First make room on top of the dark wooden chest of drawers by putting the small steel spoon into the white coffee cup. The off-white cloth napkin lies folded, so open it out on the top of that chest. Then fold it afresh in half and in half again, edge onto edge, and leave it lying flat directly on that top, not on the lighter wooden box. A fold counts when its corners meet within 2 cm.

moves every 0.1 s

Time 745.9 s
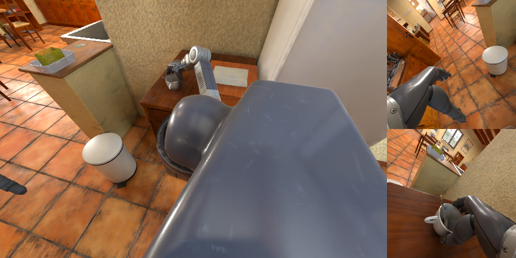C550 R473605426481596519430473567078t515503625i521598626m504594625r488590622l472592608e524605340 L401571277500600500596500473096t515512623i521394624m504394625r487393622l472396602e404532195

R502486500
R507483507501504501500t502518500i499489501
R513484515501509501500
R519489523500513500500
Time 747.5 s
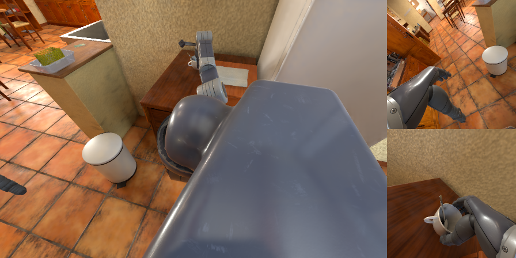C550 R506600471500596528502472596077t515503625i521597625m504593625r488590622l472592608e516577356 L401571276500600500596500473096t515512623i521394624m504394625r487393622l472396602e404532194

R510510512501507500500
R506512505
R502508500
R501504498
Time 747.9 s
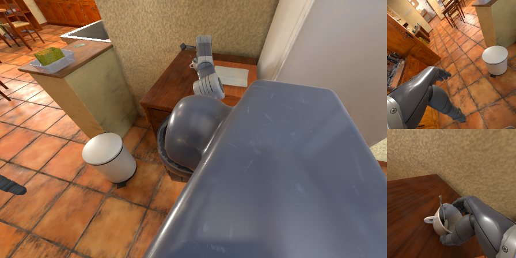C550 R508605474501596528506472596077t515503625i521597625m504593625r488590622l472592608e512574357 L401571276500600500596500473096t515512623i521394624m504394625r487393622l472396602e404532194

hold
hold
hold
hold
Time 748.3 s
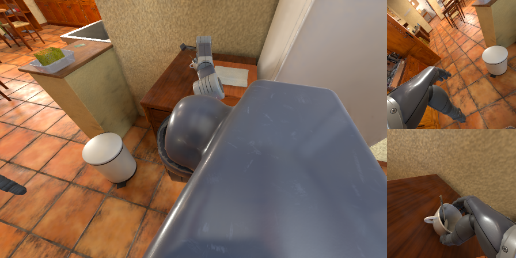C550 R508605474501596528506472596077t516503625i521597625m504593625r488590622l472592608e512574357 L401571277500600500596500473096t515512623i521394624m504394625r487393622l472396602e404532194

R501499497t500514500i500492501m500496500
Rt500505500i500497500m500499500
Rt500499500i500501500m500501500r500501500l500501500
R500499498t500498500i500502500m500502500r500503500l500502499
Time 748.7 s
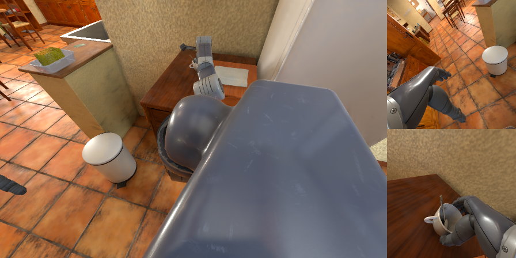C550 R508605474501596528506472596080t515501624i521599625m504595625r488591622l472592608e513574357 L401571277500600500596500473096t515512623i521394624m504394625r487393622l472396602e404532195

Rt500497500i500503501m500503500r500504500l500503499
Rt500496500i500501501m500504500r500505500l500505498
R501499498t500488499i500506499m500510500r500511500l500510495
Rm500509500r500510500
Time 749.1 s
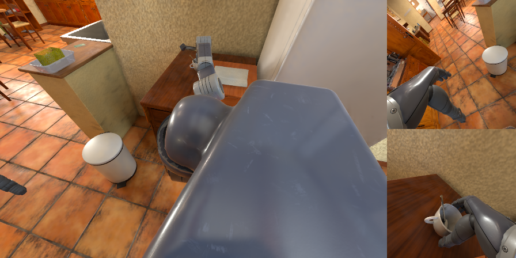C550 R508605474501596528506472596096t515492624i521604625m504603626r488600622l472598606e513574357 L401571277500600500596500473096t515512623i521394624m504394625r487393622l472396602e404532195

Rr500508500l500507496
Ri500501500r500505500l499506497
Rt500499500
hold
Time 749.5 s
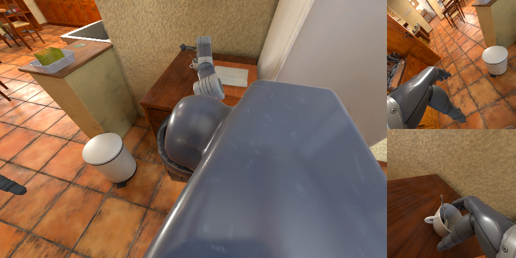C550 R508606474501596528506472596096t515488623i521605624m504606626r488607622l472604603e513574357 L401571277500600500596500473096t515512623i521394624m504394625r487393622l472396602e404532195

hold
hold
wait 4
R500491498
R500482497
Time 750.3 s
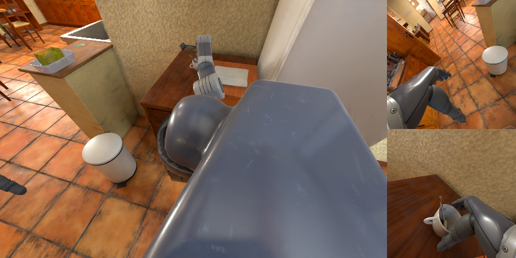C550 R508603474501596528506472596096t515488623i521605625m504606626r488607622l472604602e513574357 L401571277500600500596500473096t515512623i521394624m504394625r487393622l472396602e404532194

R500468496
R501459493
R500454485500501500500
R499457475499501499500e516501497
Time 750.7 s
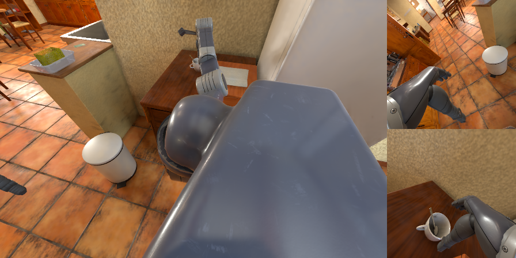C550 R508586470501596528506472596096t515488623i521605625m504606626r488607622l472604602e515570357 L401571276500600500596500473096t515512623i521394624m504394625r487393622l472396602e404532195

R498462467499501499500
R498468463499502500500
R498473465499502500500
R498478470
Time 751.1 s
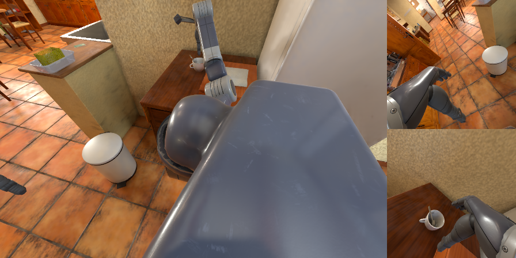C550 R507572456503596528509472596096t515488623i521605625m504606626r488607622l472604602e523574355 L401571277500600500596500473096t515512623i521394624m504394625r487393622l472396602e404532195

R499485479499501500500
R500491487
hold
hold
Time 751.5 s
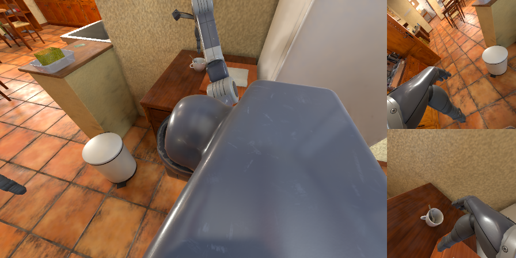C550 R507569451503596527509473596096t515488623i521605625m504606626r488607622l472604602e524575354 L401571277500600500596500473096t515512623i521394624m504394625r487393622l472396602e404532195

R501499498
hold
R501499497t500505501i500496501m500496500r500495500l500497502
R504498493t500513501i500488501m500488500r500488500l501491505
R508498486t500514501i500489500r500489500
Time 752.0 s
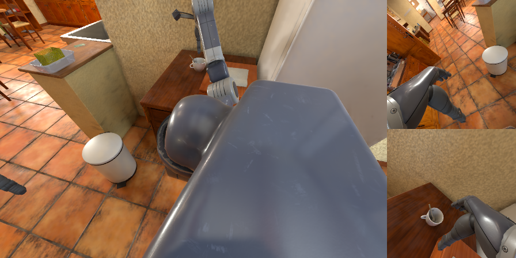C550 R507569450503596527509473596092t515492624i521599626m504601626r488601622l472601604e525576354 L401571277500600500596500473096t515512623i521394624m504394625r487393622l472396602e404532195

R513496475i500492499m500489500r500489500l501491504
R518495465i500492499m500488500r500489500l500492503e510520490
R522496459t500504498i500488500m500488500r500489500l500491502e500527491
R523498458t500509500i500489500m500489500r500489500l500493501e492529492
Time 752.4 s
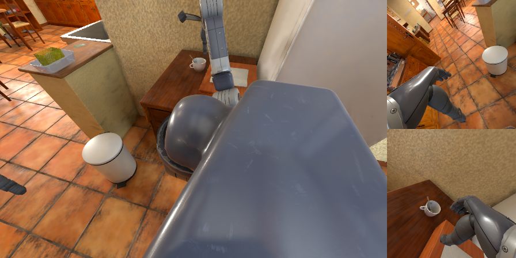C550 R513568439503596527509472596069t515503625i521588625m504587626r488588622l473590609e528584350 L401571277500600500596500473096t515512623i521394624m504394625r487393622l472396602e404532195

R524502459499502500500t500511500i500495500m500495500r500495500l500495500e488526493
R525506460498504500500t500501500m500499500r500495500l500495500e487523494
R526509460497506500500t500505500i500496500m500497500r500498500e488521493
R527510461497506500500t500499500i500499500m500499500e491518492
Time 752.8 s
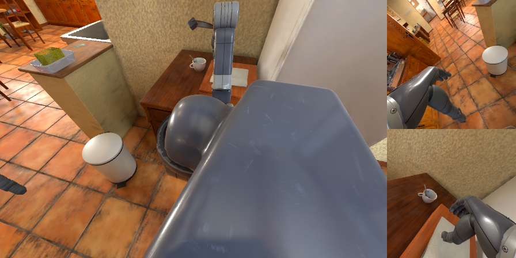C550 R525570419504597526515474595053t515511625i521579625m504580626r488579622l473581609e524596346 L401571277500600500596500473096t515512623i521394624m504394625r487393622l472396602e404532195

R527511461497506500500t500507500i500497500m500498500e491516493
R526511462497506500500t500502500i500501500e490515494
R522510467497505500500t500505499i500497499m500498499e492511495
R518508473497504501500t500499500i500501500m500500499e498508495
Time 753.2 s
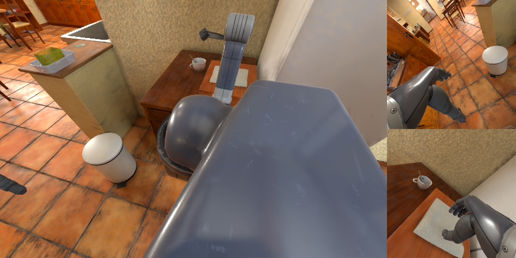C550 R535575404506597522523477595046t515516624i521577625m504578625r488579622l473581609e520602343 L401571277500600500596500473096t515512623i521394624m504394625r487393622l472396602e404532195

R513505481t500499500e500506496
R508502488499502500500m500501500e498503499
R504501494e497501500
hold
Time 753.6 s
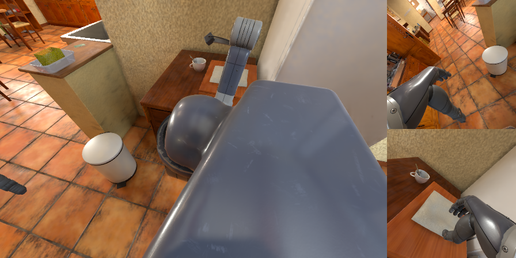C550 R539577398505598521526479594048t515515624i521578625m504578625r488579622l473581609e520604342 L401571277500600500596500473096t515512623i521394624m504394625r487393622l472396602e403532195

hold
hold
R500501498498500500500
R500504498496500501500
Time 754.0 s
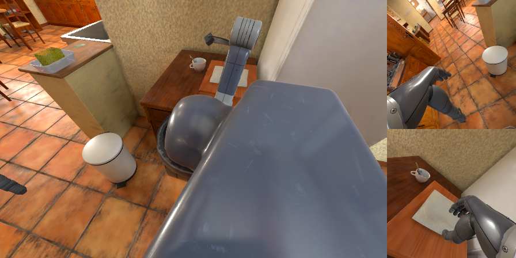C550 R539578398505598518526481595048t515515624i521578625m504578625r488579622l473581609e520604342 L401571277500600500596500473096t515512623i521394624m504394625r487393622l472396602e404532195

R499508500493500502500
R498511500491500503500
R498516499493500502500
R499518499496500501500
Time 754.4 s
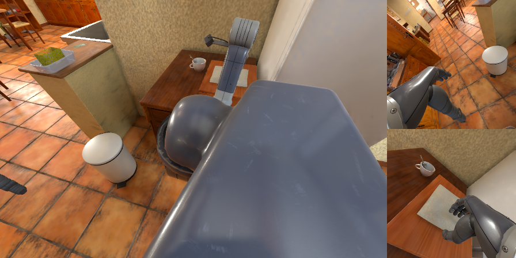C550 R538584398502600507526492596048t515515624i521578625m504578625r488579622l473581609e519604342 L401571277500600500596500473096t515512623i521394624m504394625r487393622l472396602e404532195

R500515499
R501509499
R501505499
hold
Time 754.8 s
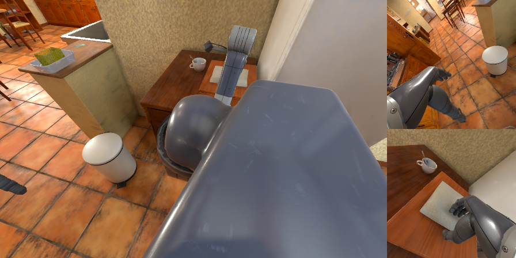C550 R538588398502600507526493596048t515515624i521578625m504578625r488579622l473581609e518607340 L401571277500600500596500473096t515512623i521394624m504394625r487393622l472396602e404532195

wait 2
R501500498
R501501498
R501503499
R501504499
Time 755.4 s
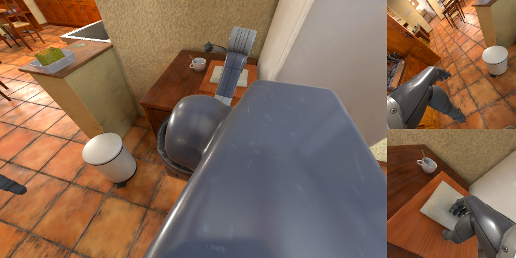C550 R538589398502600507526493596048t515515624i521578625m504578625r488579622l473581609e518608340 L401571277500600500596500473096t515512623i521394624m504394625r487393622l472396602e404532195

R501504499
R500505498
R501499499
hold
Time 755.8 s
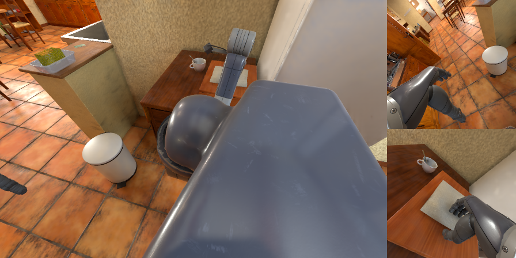C550 R538589398502600506526493596047t515516624i521578625m504578625r488579622l473581609e518608340 L401571277500600500596500474096t515512623i521394624m504394625r487393622l472396602e404532196

hold
hold
hold
hold
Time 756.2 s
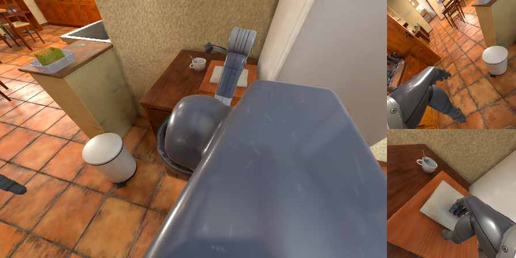C550 R538589398502600506526493596048t515515624i521578625m504578625r488579622l473581609e518608339 L401571277500600500596500473096t515512623i521394624m504394625r487393622l472396602e404532195

R500500499
R500501499
R500502499
R501503499
hold
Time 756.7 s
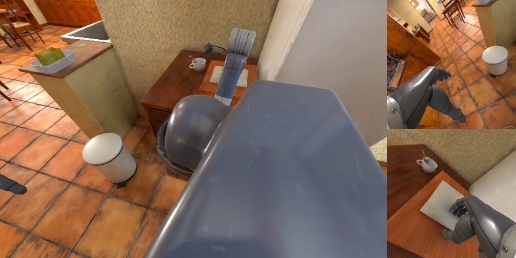C550 R538589398502600507526493596048t515516624i521578625m504578625r488579622l473581609e518608340 L401571277500600500596500473096t515512623i521394624m504394625r487393622l472396602e404532195

hold
Rt500505500i500495500m500496500r500495500l500495500
hold
Ri500495500m500496500r500495500l500496500
Rt500505500i500495500m500496501r500494500l500495500
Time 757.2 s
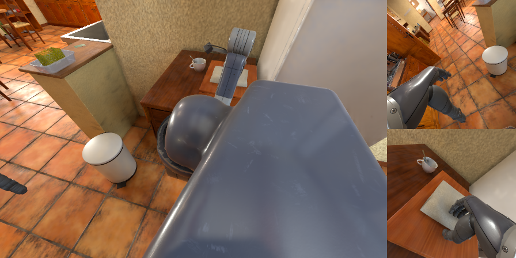C550 R538589398502600506526493596043t515516624i521574625m504575625r488575622l473577609e518608340 L401571277500600500596500473096t515512623i521394624m504394625r487393622l472396602e404532196

R501502500i500495500m500496501r500494500
Rt500501500i500495500m500495500r500494500l500495500
Ri500495500m500494500r500494500l500495500
Ri500495500m500494500r500494500l500495500
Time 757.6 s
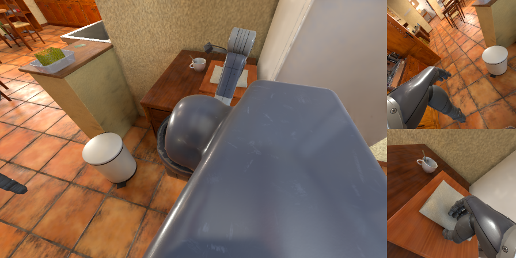C550 R538589398502600506526493596037t515517624i521568625m504569625r488567622l472570609e518608340 L401571277500600500596500473096t515512623i521394624m504394625r487393622l472396602e404532196

Ri500495500m500495500r500494500l500495500
Ri500495500m500494500r500494500l500495500
Ri500494500m500494500r500494500l500495500
Ri500494500m500494500r500494500l500495500
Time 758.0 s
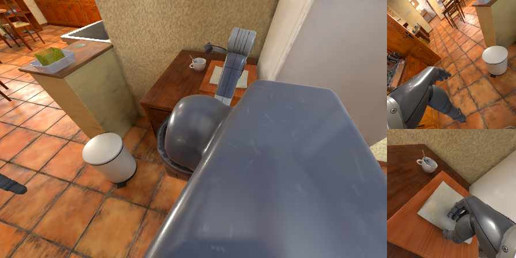C550 R538589398502600507526493596030t515517624i521561626m504562626r488559622l472564609e518608340 L401571277500600500596500473096t515512623i521394624m504394625r487393622l472396602e404532195

Ri500494500m500494500r500494499l500495500
Ri500494500m500494500r500494499l500494500
Ri500494500m500494500r500494500l500494500
Rt500501500i500493499m500494499l500494500
